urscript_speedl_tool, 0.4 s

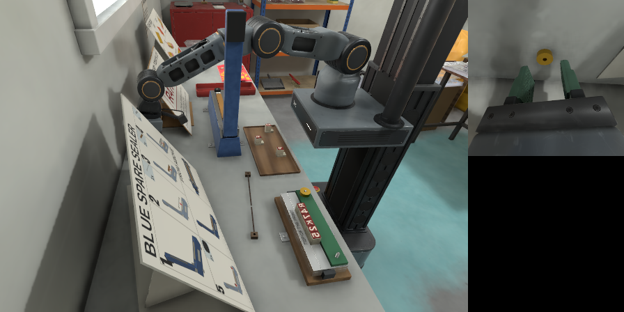R -251 470 659, -18 98 -11, 50 -1 -87, 44. Base. Camera 511, 2 61 79, 100 -3 0

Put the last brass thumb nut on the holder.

speedl(in_tool([0.010, -0.001, 0.039, 0.00, 0.00, 0.00]), a=5)
rq_move(135)
set_base([0.000, 0.000, 0.000])
